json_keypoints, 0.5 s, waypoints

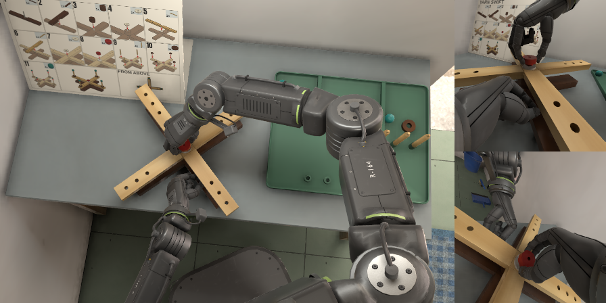R 486 -53 98, -1 2 -100, -14 99 2, 24, tips 13 21 104, 20 58 105, 5 57 105, -8 34 50, -18 33 45. L 403 -52 33, 15 -69 -71, -98 -20 0, 0, tips 15 -33 104, 14 -44 104, 6 -37 61, -8 -34 55, -18 -33 49. Base. Camera 187 -37 1130, 23 -10 -97, -40 -92 0
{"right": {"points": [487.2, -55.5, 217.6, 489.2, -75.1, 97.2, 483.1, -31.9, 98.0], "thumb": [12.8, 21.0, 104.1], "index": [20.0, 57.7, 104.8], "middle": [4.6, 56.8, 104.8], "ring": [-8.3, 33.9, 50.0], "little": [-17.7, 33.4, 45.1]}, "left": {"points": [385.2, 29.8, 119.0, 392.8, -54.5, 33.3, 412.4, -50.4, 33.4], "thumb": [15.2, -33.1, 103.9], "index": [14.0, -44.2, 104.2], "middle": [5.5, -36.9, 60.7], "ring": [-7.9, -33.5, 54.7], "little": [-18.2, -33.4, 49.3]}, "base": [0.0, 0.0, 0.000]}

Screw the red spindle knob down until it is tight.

{"right": {"points": [484.1, -55.5, 217.5, 474.3, -62.3, 97.2, 496.5, -44.2, 97.8], "thumb": [15.4, 44.7, 95.9], "index": [18.1, 46.5, 101.3], "middle": [4.6, 45.3, 99.8], "ring": [-8.2, 34.8, 47.7], "little": [-17.8, 34.4, 42.9]}, "left": {"points": [385.2, 29.6, 115.5, 392.4, -54.0, 29.2, 412.0, -50.0, 29.2], "thumb": [12.6, -31.9, 103.7], "index": [13.5, -46.4, 105.1], "middle": [5.5, -36.9, 60.4]}, "base": [0.1, -0.1, 0.000]}
